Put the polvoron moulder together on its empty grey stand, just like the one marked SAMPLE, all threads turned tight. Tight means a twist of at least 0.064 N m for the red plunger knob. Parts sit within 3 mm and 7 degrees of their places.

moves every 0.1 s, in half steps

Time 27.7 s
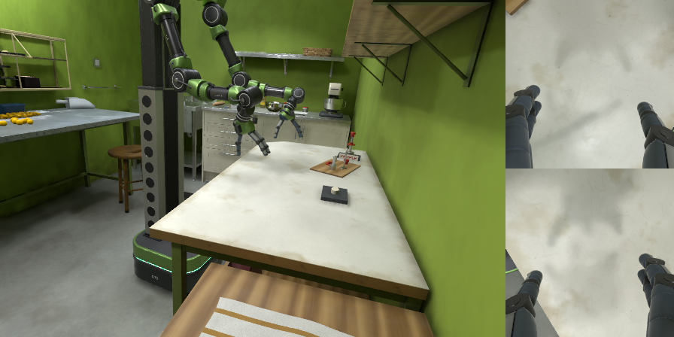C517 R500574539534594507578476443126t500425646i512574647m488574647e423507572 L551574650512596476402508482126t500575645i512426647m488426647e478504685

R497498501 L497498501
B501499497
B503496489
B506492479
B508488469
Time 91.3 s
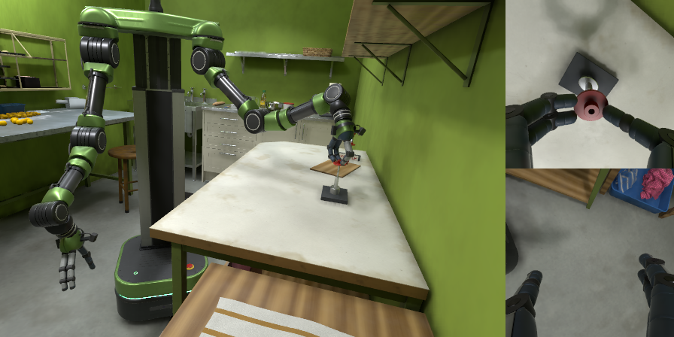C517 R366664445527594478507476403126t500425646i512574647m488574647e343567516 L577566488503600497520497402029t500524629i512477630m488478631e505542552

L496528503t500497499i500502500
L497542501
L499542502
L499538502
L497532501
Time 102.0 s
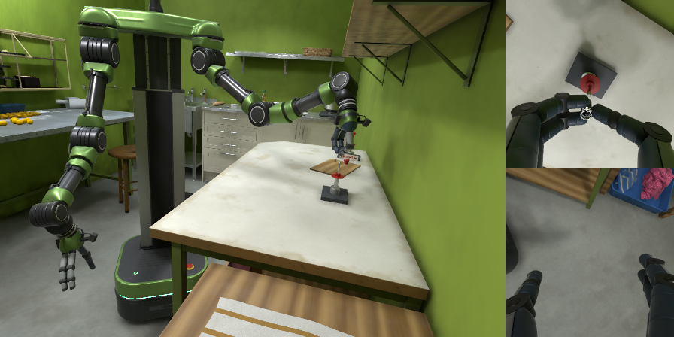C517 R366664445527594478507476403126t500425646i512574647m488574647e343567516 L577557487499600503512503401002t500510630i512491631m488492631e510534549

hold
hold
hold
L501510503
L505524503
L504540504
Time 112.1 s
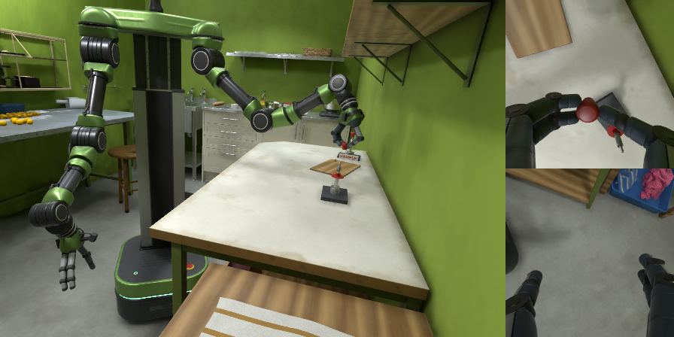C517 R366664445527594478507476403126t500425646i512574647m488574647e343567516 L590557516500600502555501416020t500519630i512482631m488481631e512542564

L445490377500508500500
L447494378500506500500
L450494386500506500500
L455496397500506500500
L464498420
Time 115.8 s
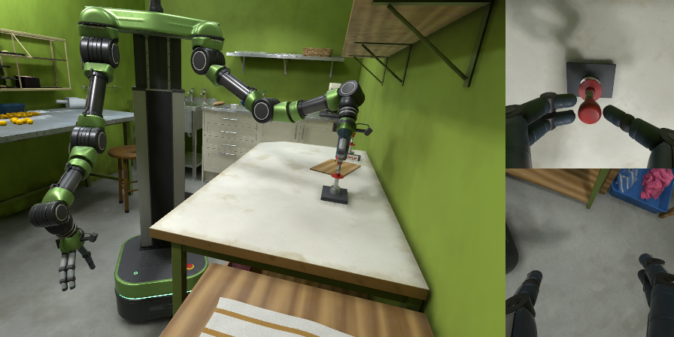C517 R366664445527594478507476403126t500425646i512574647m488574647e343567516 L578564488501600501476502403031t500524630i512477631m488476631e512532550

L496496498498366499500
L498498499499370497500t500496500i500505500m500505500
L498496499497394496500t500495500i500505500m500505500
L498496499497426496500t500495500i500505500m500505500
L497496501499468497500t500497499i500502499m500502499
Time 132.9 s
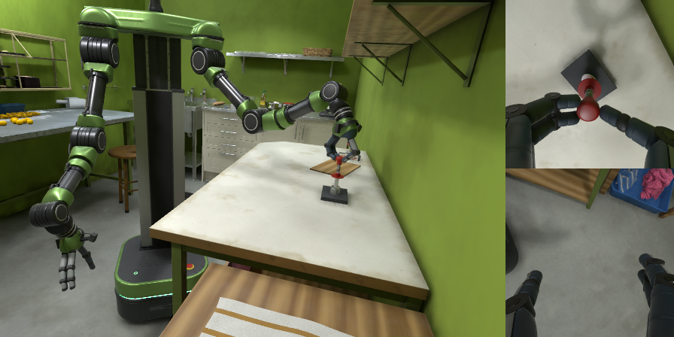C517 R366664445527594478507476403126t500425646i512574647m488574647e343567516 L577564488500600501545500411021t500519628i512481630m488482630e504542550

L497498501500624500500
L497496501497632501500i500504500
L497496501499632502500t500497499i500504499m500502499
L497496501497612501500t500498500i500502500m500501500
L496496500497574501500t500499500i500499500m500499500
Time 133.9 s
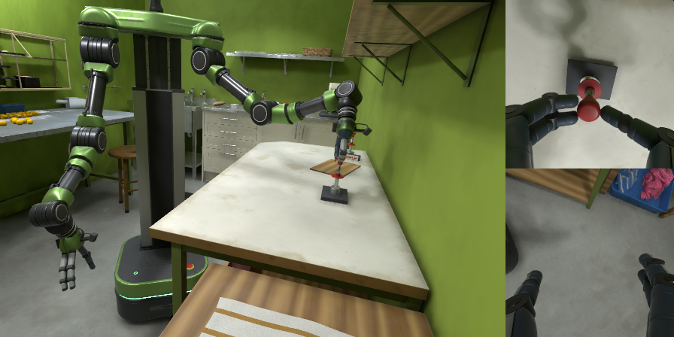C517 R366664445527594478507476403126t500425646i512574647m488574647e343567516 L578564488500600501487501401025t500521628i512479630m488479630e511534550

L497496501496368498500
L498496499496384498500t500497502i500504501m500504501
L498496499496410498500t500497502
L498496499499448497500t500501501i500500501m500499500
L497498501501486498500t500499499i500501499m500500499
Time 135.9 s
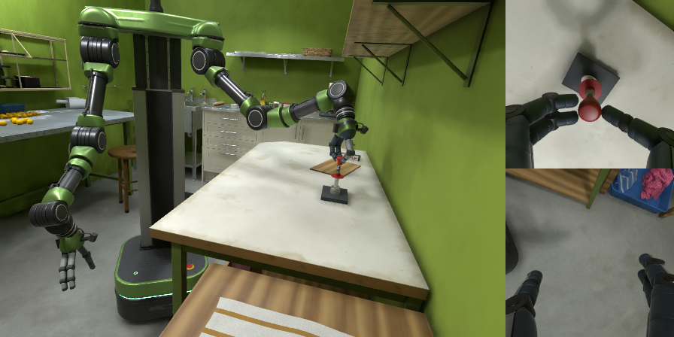C517 R366664445527594478507476403126t500425646i512574647m488574647e343567516 L578564488500600501525501403027t500522629i512478631m488479630e507539551

L498496499496410498500t500498500i500502500m500501500
L498496499499448497500t500498501i500503500m500503501
L497498501501486498500t500499500i500501500m500501500
L496498503501532498500t500497498i500503499m500502499
L495498502500576500500t500499500i500501500m500501500
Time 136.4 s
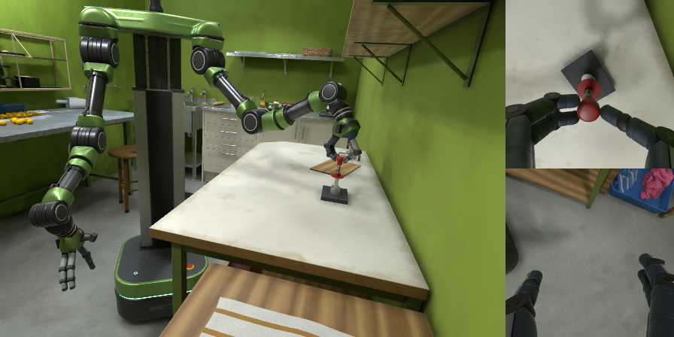C517 R366664445527594478507476403126t500425646i512574647m488574647e343567516 L578564488501600500556500417023t500521629i512481630m488481630e504542550

L496498503500608500500t500497499i500502499m500502499
L497498501500624500500t500496499i500503499m500503499
L497498501500630500500t500495498i500504499m500504499
L497496501499632502500
L497496501497610501500m500504499
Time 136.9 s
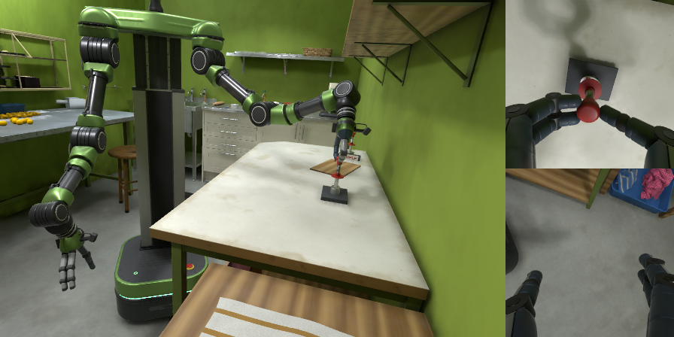C517 R366664445527594478507476403126t500425646i512574647m488574647e343567516 L577564488501600501473502404020t500519628i512482630m488483630e512532550

L496496500496568503500i500504499
L497496501497532501500
Lt500495498
L496496503500502500500
hold
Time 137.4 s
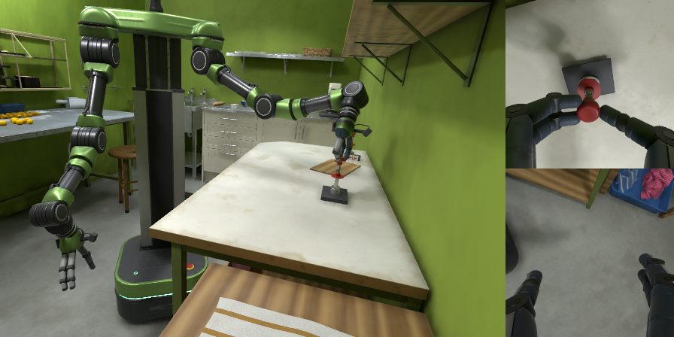C517 R366664445527594478507476403126t500425646i512574647m488574647e343567516 L577564488501600500446500416019t500519629i512482630m488483630e515526549

L497496501500500500500t500497499i500502499m500503499
L497496501500504500500t500499500i500501500m500501500
L497496501500500500500t500501500i500499500m500499500
L497496501500464500500t500502500i500498500m500498500
L497496501500420500500t500503500i500497500m500497500
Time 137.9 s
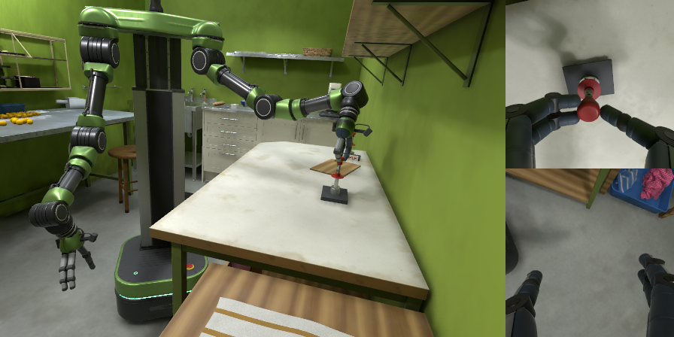C517 R366664445527594478507476403126t500425646i512574647m488574647e343567516 L577564488500600500454501411023t500521629i512481631m488481630e515526549

L497496501500386500500
L497496501500372500500
L497496501498370499500i500498500m500498500
L497498501498374499500t500496500i500504500m500503500
L497498501497396496500t500498499i500502499m500502499
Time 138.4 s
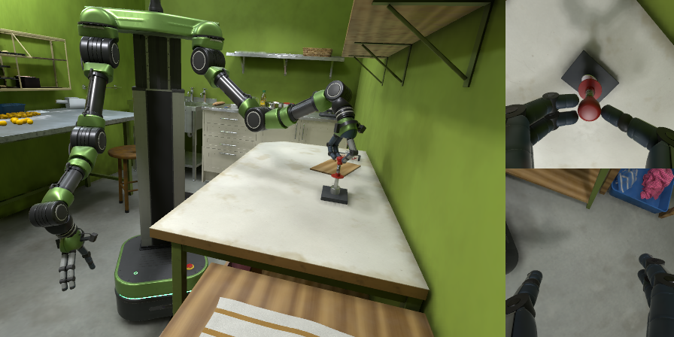C517 R366664445527594478507476403126t500425646i512574647m488574647e343567516 L578564488499600501534501406026t500522629i512479631m488479630e506540550

L498496499499426497500t500497500i500503500m500503500
L498496499499468497500i500501500m500501500
L497498501500508500500t500497498i500502499m500502499
L495498502500556500500t500497498
L496498503500594500500t500496498i500503499m500503499
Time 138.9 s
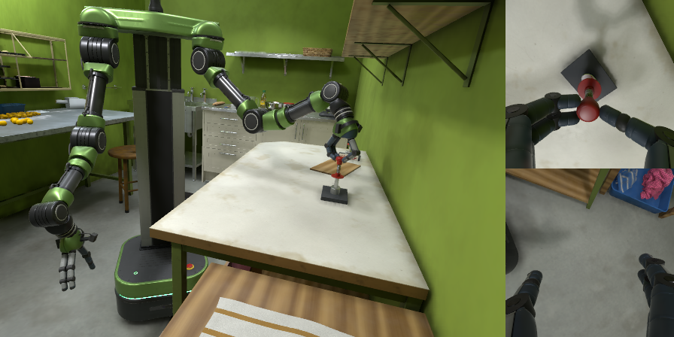C517 R366664445527594478507476403126t500425646i512574647m488574647e343567516 L577564488500600501545501411021t500519628i512481630m488482630e504542550

L496496503500618500500i500503499
L497496501500628500500i500504499
L497496501497632501500t500496499m500503499
L497496501497626501500t500497499i500503499
L496496500496594503500t500499500i500501500m500501500
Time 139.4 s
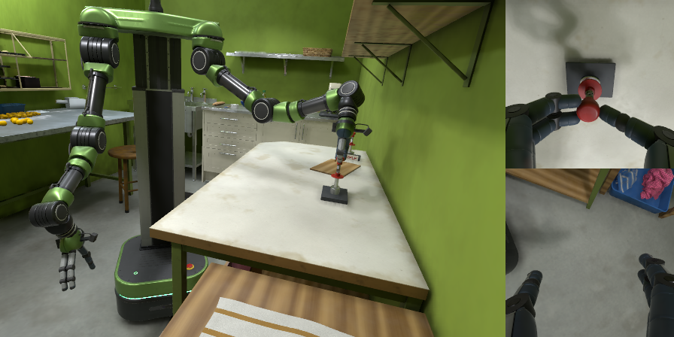C517 R366664445527594478507476403126t500425646i512574647m488574647e343567516 L577564488501600501457501410020t500519629i512482630m488482630e513530549

L496496500497548501500t500501500i500499500m500499500
L497496501499482502500t500502500i500497500m500497500
L499496502500424500500t500503500i500497500m500497500
L499498502500388500500
L497498501498374499500
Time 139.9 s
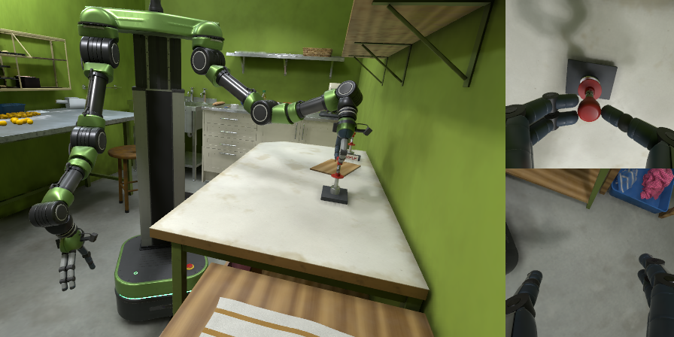C517 R366664445527594478507476403126t500425646i512574647m488574647e343567516 L578564488500600501487501401026t500522629i512479631m488479630e512532550

L496496500498370499500
L496496500499374497500t500496500i500504500m500504500
L498496499499396497500t500499500i500501500m500501500
L498496499499426497500t500497499i500503499m500502500
L497496501499468497500t500495497i500504498m500503498
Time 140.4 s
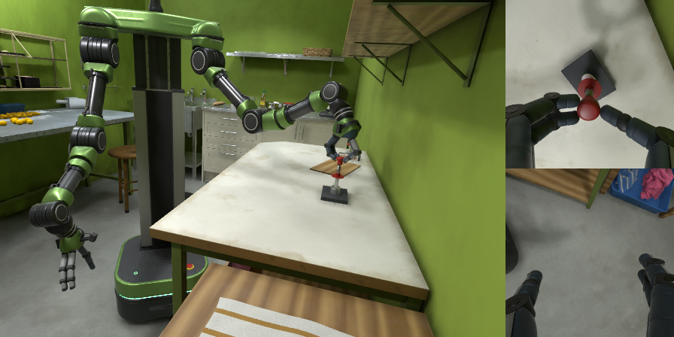C517 R366664445527594478507476403126t500425646i512574647m488574647e343567516 L578564488500600500559500419023t500520629i512480630m488481630e504542550

L496498503500508500500t500496498m500503499
L496498503500554500500t500498500i500502500m500501500
L496498503500594500500t500498500i500503499m500501500
L497498501500618500500
L497498501500628500500t500497499m500502500
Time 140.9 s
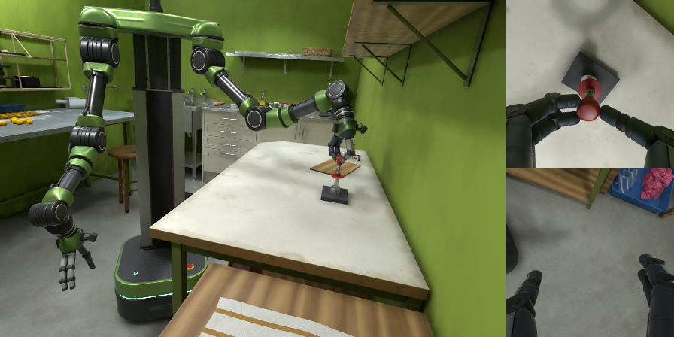C517 R366664445527594478507476403126t500425646i512574647m488574647e343567516 L577564488500600502512502401021t500519629i512481630m488482630e507539550

L497498501497632501500m500502499
L497498501496626503500
L496496500496594503500t500499500i500501500m500501500
L496496500497548501500t500501500i500499500m500499500
L497496501500482500500t500503500i500498500m500497500
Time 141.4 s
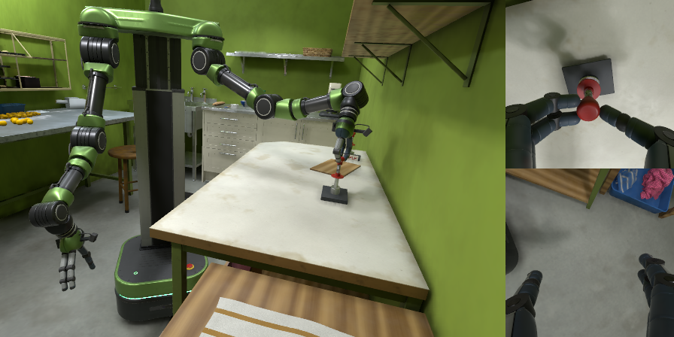C517 R366664445527594478507476403126t500425646i512574647m488574647e343567516 L577564488501600500447500415022t500520629i512480630m488482630e515526548

L499498502500426500500t500503500i500497500m500497500
L499498502500388500500
L497496501498374499500i500499500m500498500
L497496501498370499500t500501500
L496496500498374499500t500497501i500504500m500503501
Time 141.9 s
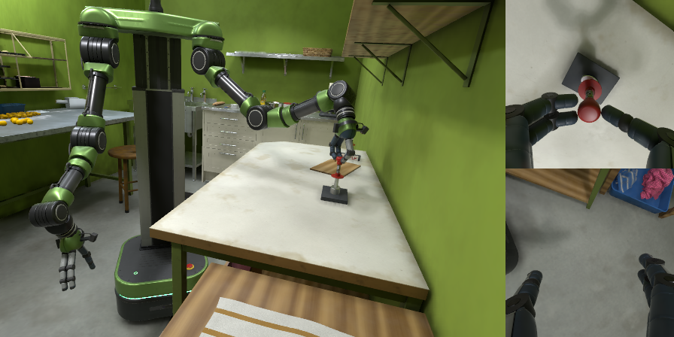C517 R366664445527594478507476403126t500425646i512574647m488574647e343567516 L578564488499600501525501403027t500523629i512478630m488479630e508538550

L497496501498396499500t500499500i500501500m500501501
L498496499499426497500t500497499i500502499m500502500
L498496499499468497500t500499500i500501500
L497498501501508498500t500497499i500502499m500502499
L496498503500554500500t500496498i500503499m500503499
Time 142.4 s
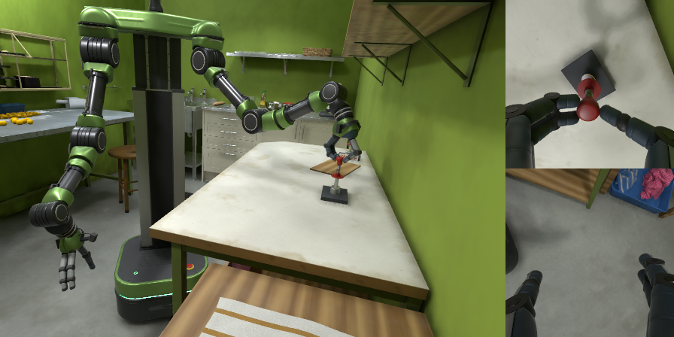C517 R366664445527594478507476403126t500425646i512574647m488574647e343567516 L578564488500600500558500419022t500520629i512480630m488481630e504542550

L496498503500594500500t500495498i500504499m500504499
L496498503500618500500
L497498501498628499500i500504499
L497498501497632501500m500504499
L497498501497626501500i500503499m500503499
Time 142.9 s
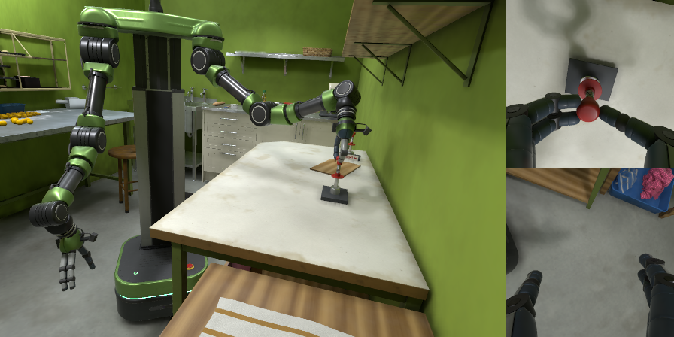C517 R366664445527594478507476403126t500425646i512574647m488574647e343567516 L577564488501600501473502404020t500519628i512481630m488482630e511534550

L496496500498594504500t500499500i500501500m500501500
L496496500499556502500t500501500i500499500m500499500
L497496501499524502500t500502500i500497500m500497500
Lt500503500i500497500m500497500
hold
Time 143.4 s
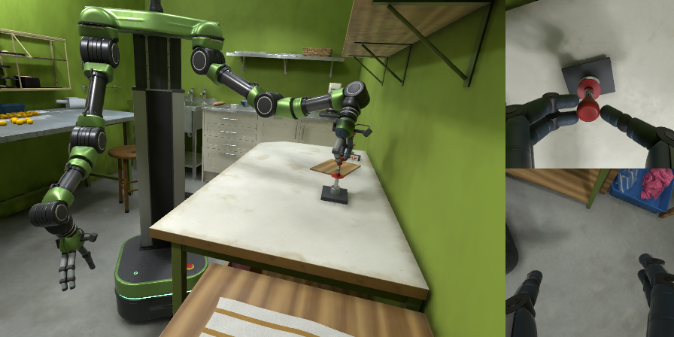C517 R366664445527594478507476403126t500425646i512574647m488574647e343567516 L577564488500600500443500418025t500521629i512479630m488480630e516524548

Lm500498500
Lt500501500
hold
L496498503498478499500m500499500
L496498503499436497500t500501500
L496500503499400497500
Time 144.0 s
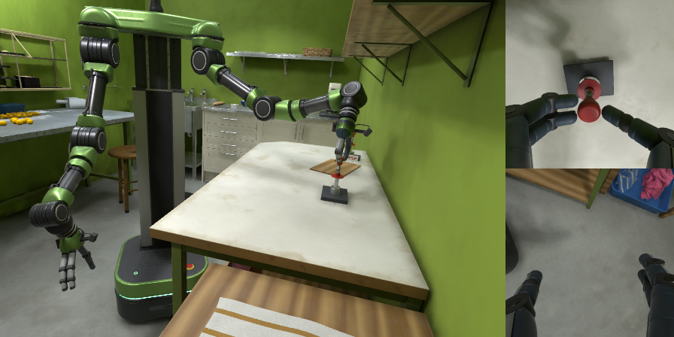C517 R366664445527594478507476403126t500425646i512574647m488574647e343567516 L578564488501600501461501408028t500523629i512478630m488478630e514528549

L497496501498378499500
L496496500498372499500
L496496500498370499500
L496496498498384499500t500496500i500505500m500505500
L498496499496408498500
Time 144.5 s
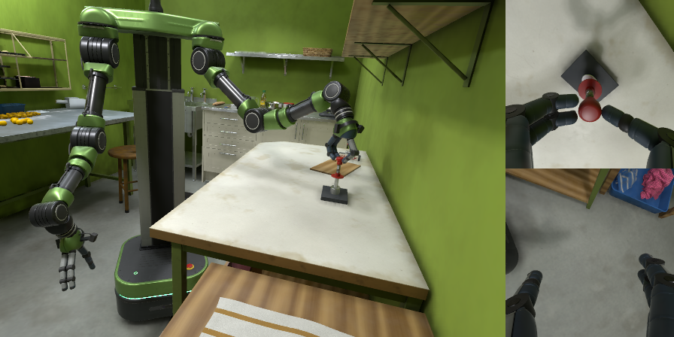C517 R366664445527594478507476403126t500425646i512574647m488574647e343567516 L577564488500600500547500412025t500522629i512480630m488480630e505541550

Lt500496500
L499498502499486497500t500499500i500501500m500501500
L496498503501532498500t500497498i500502499m500501499
L496498503502576501500t500495497i500503498m500502498
L496498503502608501500m500502499
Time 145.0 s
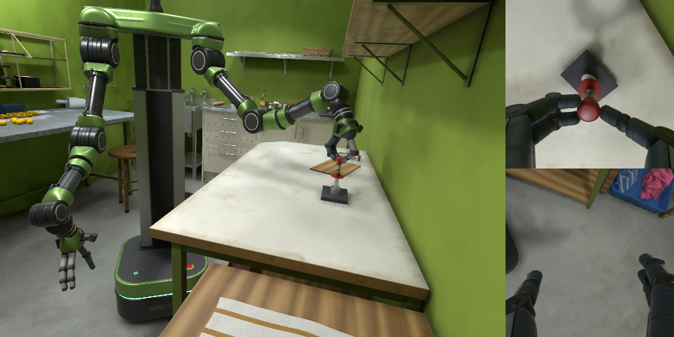C517 R366664445527594478507476403126t500425646i512574647m488574647e343567516 L577564488500600501538501407020t500519628i512482630m488482629e504542550

L497498501500624500500t500495498i500504498m500503499
L497496501498630499500t500496499i500504499
L497496501497632501500
L497496501497612501500t500498500i500502500m500501500
L496496500497574501500t500500499i500500499m500499500
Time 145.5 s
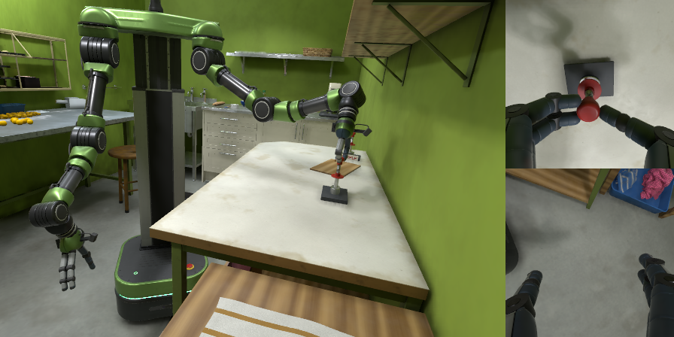C517 R366664445527594478507476403126t500425646i512574647m488574647e343567516 L577564488501600500452501412020t500519629i512482630m488482630e513529549

L497496501499516502500t500501500i500498500m500498500
L497498501499452502500t500503500i500497500m500497500
L499496502500404500500t500502500i500498500
L497498501498378499500
L497496501498370499500
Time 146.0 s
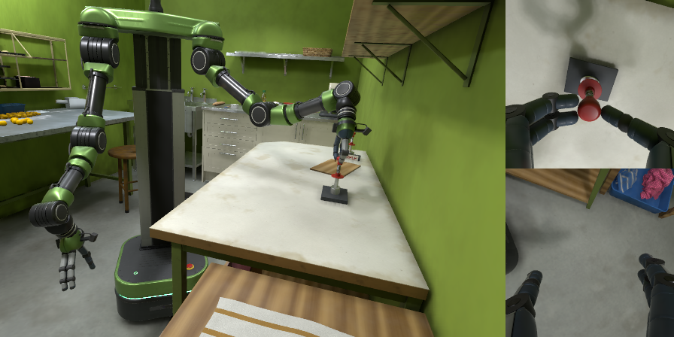C517 R366664445527594478507476403126t500425646i512574647m488574647e343567516 L578564488500600501496501400026t500522628i512479630m488479630e511534550

L497498501498368499500
L498496499498384499500t500501501m500500501
L498496499497410496500t500498500i500502500m500501500
L498496499499448497500t500498501i500503501m500503501
L497498501499486497500t500499500i500501500m500501500
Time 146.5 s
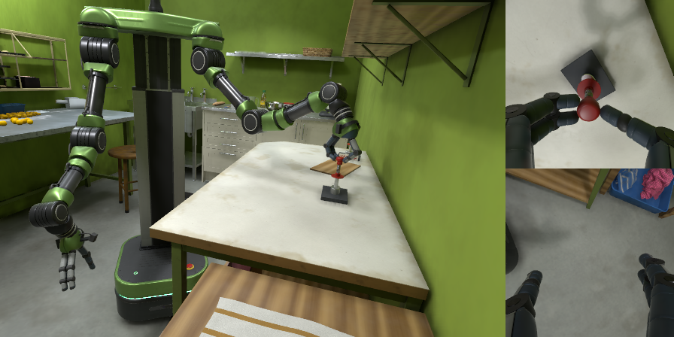C517 R366664445527594478507476403126t500425646i512574647m488574647e343567516 L578564488500600500560500420023t500521629i512480631m488481631e503543550

L496498503500532500500t500497499i500502499m500503499
L495498502500576500500t500495497i500504498m500504498
L496498503502608501500
L497498501500624500500t500496498i500504499
L498496499498630499500t500496499
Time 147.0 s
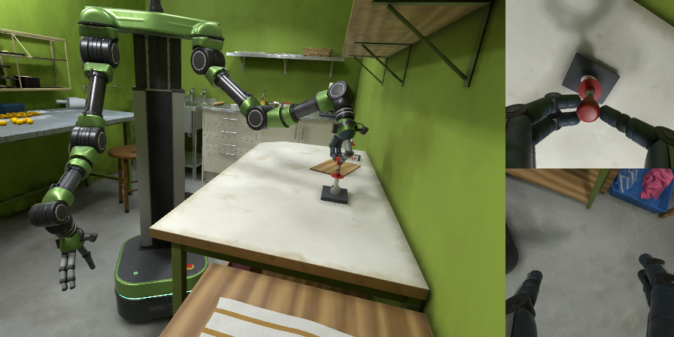C517 R366664445527594478507476403126t500425646i512574647m488574647e343567516 L577564488501600501502501400020t500519628i512481630m488483630e508538551

L497496501497632501500
L497496501497612501500t500498500i500502500m500501500
L496496500497574501500t500500499i500500499m500501500
L497496501499514502500t500502500i500499500m500498500
L497496501500450500500t500503500i500497500m500497500
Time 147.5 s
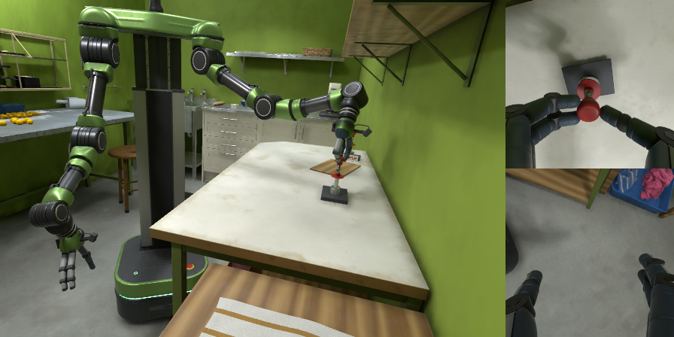C517 R366664445527594478507476403126t500425646i512574647m488574647e343567516 L577564488501600500450500414023t500520628i512480630m488482630e515526549

L499496502500404500500t500502500i500498500
L496498503498380499500
L497496501498372499500
L497498501498368499500
L498496499496382498500t500501501
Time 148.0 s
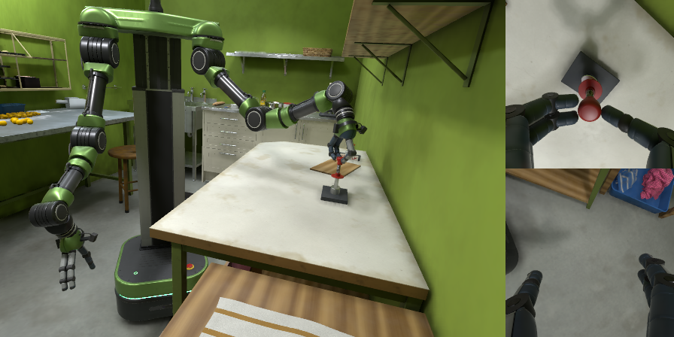C517 R366664445527594478507476403126t500425646i512574647m488574647e343567516 L578564488500600501534501406026t500522628i512479630m488479630e507539551

L498496499496408498500t500498500i500501500m500501500
Lt500496498i500503499m500503499
L497498501501488498500t500495498i500504499m500504499
L496498503501532498500t500501501i500499501m500499501
L496498503500576500500t500500501i500500501m500500501
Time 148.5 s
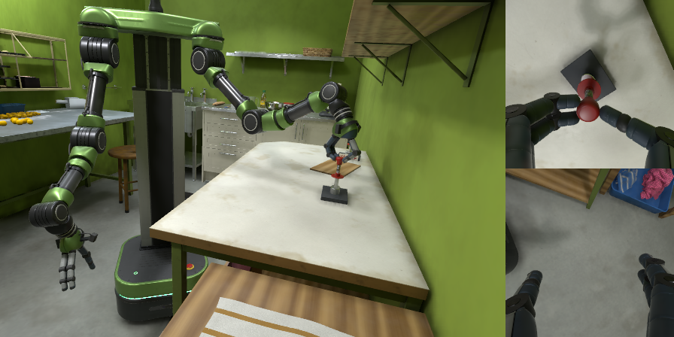C517 R366664445527594478507476403126t500425646i512574647m488574647e343567516 L577564488501600500555500417022t500520628i512480630m488481630e503542550

L496498503500608500500t500498500i500502500m500502500
L499498502500624500500t500496498i500503499m500503499
L498496499500630500500t500496498
L497496501499632502500t500495499i500504499m500504499
L496494500497610501500t500496499
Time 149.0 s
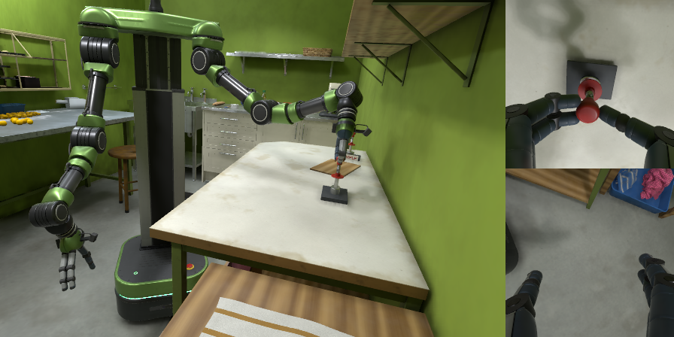C517 R366664445527594478507476403126t500425646i512574647m488574647e343567516 L577564488501600501464502407020t500518628i512481630m488482630e512532550

L496494500497568501500
L496496500497532501500t500495498i500504498
hold
L496496503t500496498
Li500503499
Lt500497499m500503499
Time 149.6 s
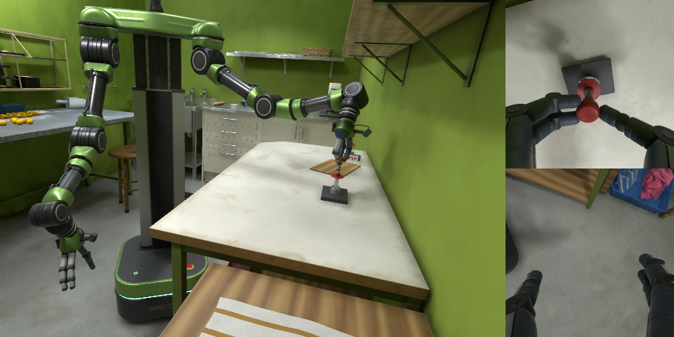C517 R366664445527594478507476403126t500425646i512574647m488574647e343567516 L577564488500600500445500416019t500518629i512482630m488482630e515526549

L497494501500502500500t500499500i500501500m500501500
L499494502500498500500t500501500i500499500m500499500
L499494502500462500500t500502500i500498500m500498500
L499496502500420500500t500503500i500497500m500496500
L496498503500388500500
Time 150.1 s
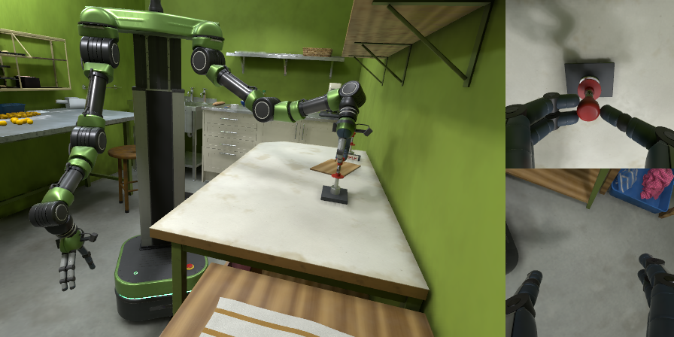C517 R366664445527594478507476403126t500425646i512574647m488574647e343567516 L578564488500600501469501405025t500521629i512479631m488479631e514529549

L496498503498374499500
L497496501498370499500t500501499
L497496501498372499500t500496500i500504500m500504500
L498496499498396499500t500498499i500502499m500502499
L498498499499426497500t500498501i500503500m500503500
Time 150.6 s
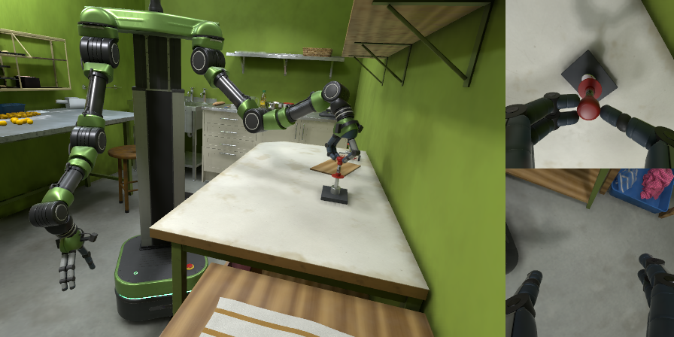C517 R366664445527594478507476403126t500425646i512574647m488574647e343567516 L578564488499600500553500415023t500520629i512480630m488480630e505541550

L498498499499468497500t500499500i500501500m500501500
L497498501501508498500t500497499i500502499m500502499
L495498502500556500500
L496498503500594500500i500503499
L496498503500618500500m500501500
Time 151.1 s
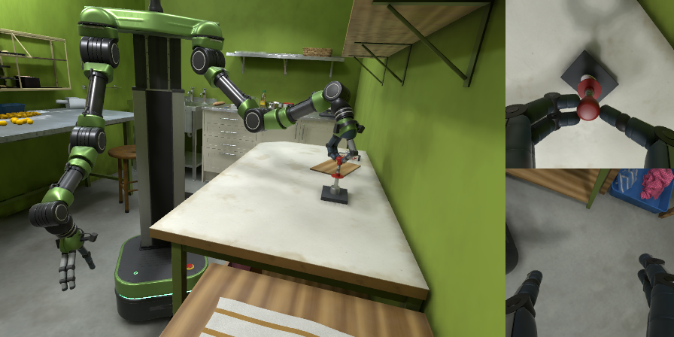C517 R366664445527594478507476403126t500425646i512574647m488574647e343567516 L577564488500600501530501405021t500519629i512480630m488482629e505541550

L497496501500628500500
L497496501499632502500t500497499i500503499m500502500
L497496501497626501500t500498499m500501500
L496496500496594503500t500499500i500501500
L496496500497548501500t500501500i500499500m500499500
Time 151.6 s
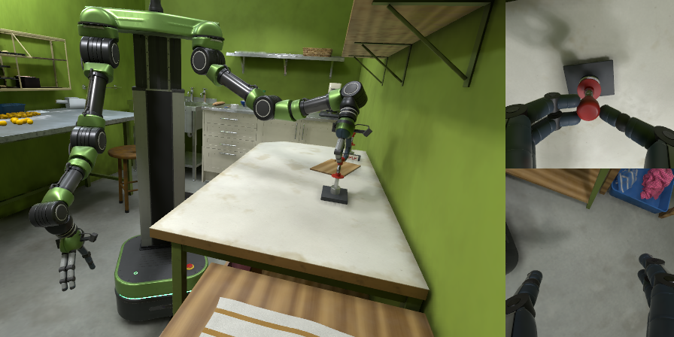C517 R366664445527594478507476403126t500425646i512574647m488574647e343567516 L577564488501600500449501414021t500519629i512480631m488483630e514527549

L497496501499482502500t500503500i500498500m500497500
L499496502500424500500t500503500i500497500m500496500
L499498502500388500500m500497500
L497498501498374499500i500499500
L496496500498370499500t500501500m500499500
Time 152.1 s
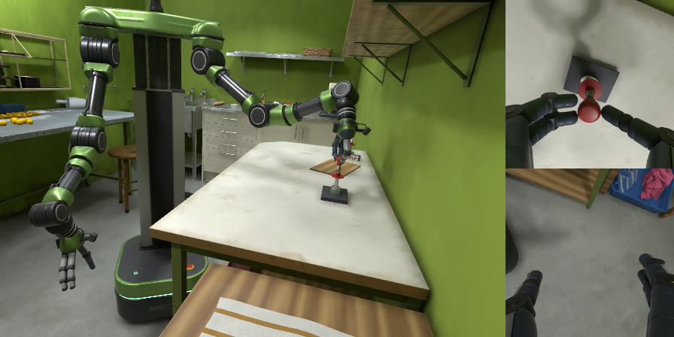C517 R366664445527594478507476403126t500425646i512574647m488574647e343567516 L578564488500600501506501400027t500522629i512478631m488479630e510535550

L496496500499374497500t500496501i500504500m500503501
L498496499497396496500t500499499i500501499m500501500
L498496499497426496500t500496498i500503499m500502499
L497496501499468497500t500499500i500501500m500501500
L496498503500508500500t500497500i500502500m500502500
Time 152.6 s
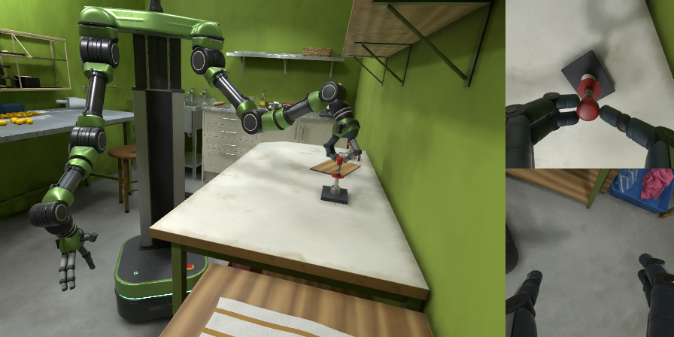C517 R366664445527594478507476403126t500425646i512574647m488574647e343567516 L578564488500600500560500420022t500520629i512480630m488481630e503542550

L496498503500554500500t500496499i500503499m500503499
L496498503502594501500t500495498i500504499m500503499
L497498501500618500500m500503499
L497498501500628500500t500496498i500504499m500504499
L497498501497632501500t500496498
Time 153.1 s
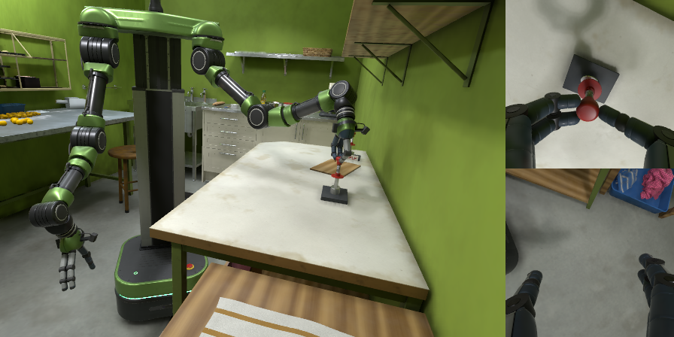C517 R366664445527594478507476403126t500425646i512574647m488574647e343567516 L577564488501600502493502400020t500518628i512481630m488482630e509537550

L497498501497626501500t500497499i500503499m500503499
L496498500496594503500t500499500i500501500m500501500
L496498500499548502500t500501500i500499500m500499500
L497498501499482502500t500502500i500497500m500497500
L499498502500426500500t500503500i500497500m500497500
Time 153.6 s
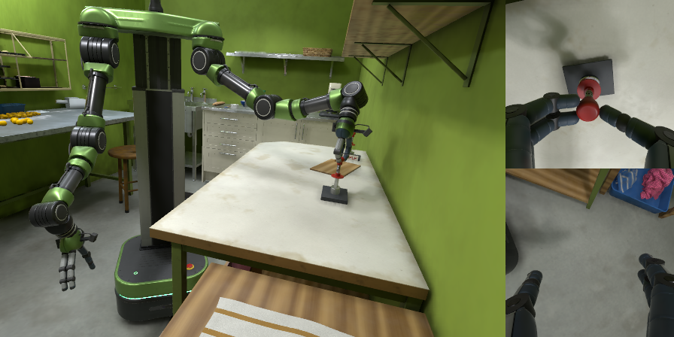C517 R366664445527594478507476403126t500425646i512574647m488574647e343567516 L577564488500600501455501411023t500520629i512479630m488480630e515527549

L499498502500388500500
L497496501498374499500
L497496501498370499500
L497496501496374498500t500497501i500504500m500504501
L498496499497396496500t500499500i500501500m500501500
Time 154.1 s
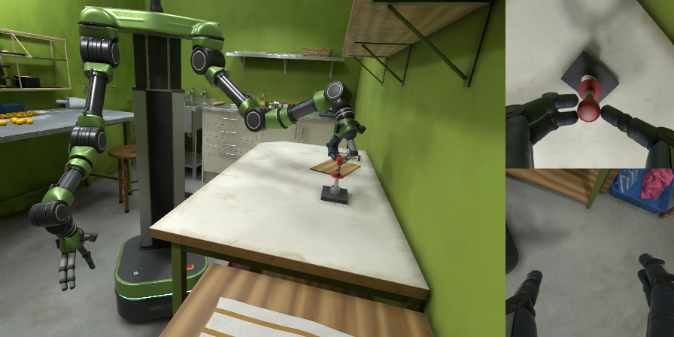C517 R366664445527594478507476403126t500425646i512574647m488574647e343567516 L578564488499600500542501409024t500521629i512479630m488480631e506540551

L498496499499426497500t500497499i500503499m500502499
L498496499499468497500t500499500i500501500m500501500
L496498503500508500500t500498499i500502499m500502499
L496498503500554500500t500496498i500503499m500503499
L496498503502594501500t500495498i500504499m500504499
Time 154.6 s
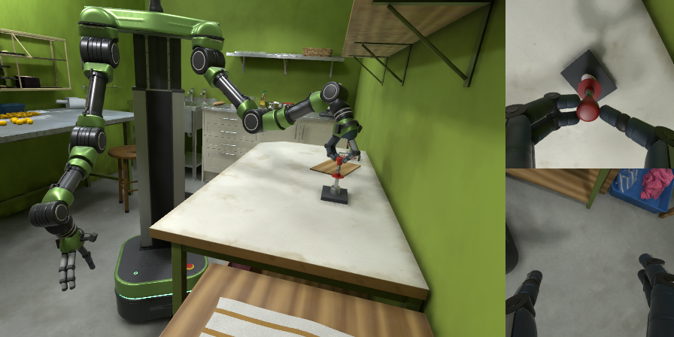C517 R366664445527594478507476403126t500425646i512574647m488574647e343567516 L578564488500600500545500411021t500519628i512481630m488482630e504542550

L496496503500618500500
L497496501500628500500
L497496501497632501500i500504499m500504499
L497496501497626501500i500503499m500503499
L496496500496594503500t500499500i500501500m500501500
